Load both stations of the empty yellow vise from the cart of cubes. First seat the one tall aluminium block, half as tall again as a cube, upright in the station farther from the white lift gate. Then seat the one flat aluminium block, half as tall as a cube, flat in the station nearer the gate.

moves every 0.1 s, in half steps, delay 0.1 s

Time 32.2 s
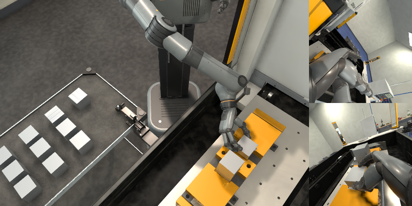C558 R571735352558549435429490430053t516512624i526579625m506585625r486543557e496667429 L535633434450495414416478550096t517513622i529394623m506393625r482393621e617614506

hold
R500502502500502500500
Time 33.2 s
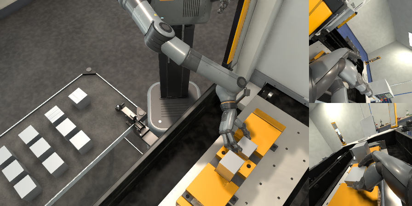C558 R572738352557549434428490431053t516512624i526579625m506585625r486543557e495672429 L534633434450495414416478550096t517513622i529394624m506393625r482393621e617615506

hold
Rt502523497i500492499m499485497
Rt501508500i500497500m500495500
Rt500499500i500501500m500501500
Rt500499500i500502500m500501500
Rt500499500i500503500m500501500
Rt500498500i500503500m500502500
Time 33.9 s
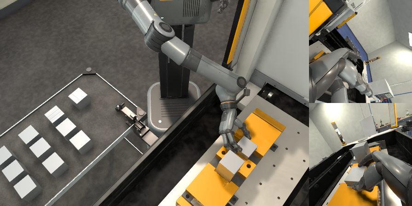C558 R572738352557549434428490431058t517509624i527581625m506588625r486543557e495672429 L534633434450495414416478550096t517513622i529394623m506393625r482393621e617615506

Rt500493500i501508500m500505500r500499502
Rt500490499i501513499m500510499r500499505
Rt500493499m500507499r500499505
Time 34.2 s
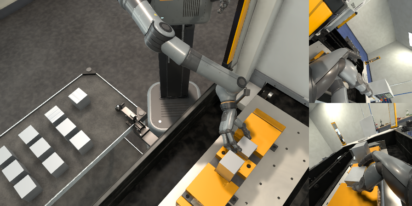C558 R572738352557549434428490431066t516506624i527585625m506591625r487542558e495672429 L534633434450495414416478550096t517513622i529394624m506393625r482393621e617615506

Rt500497500i500505500m500502500r500499505
Rm500497500r500499505
